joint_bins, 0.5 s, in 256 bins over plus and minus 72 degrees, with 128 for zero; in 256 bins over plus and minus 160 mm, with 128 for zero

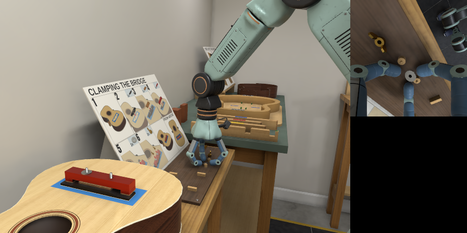R joints 21 20 109 6 41 -142, 410 -164 1, -1 0 -100, -44 90 0, 30, tips 0 -23 132, 20 12 132, -19 11 132. Torso joints 154. Base. Camera 225 628 354, 33 -91 -24, -94 -35 2

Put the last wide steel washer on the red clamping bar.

128 128 128 128 128 128 41 128 131 128 126 127 128 130 127 128 128 128 128 128
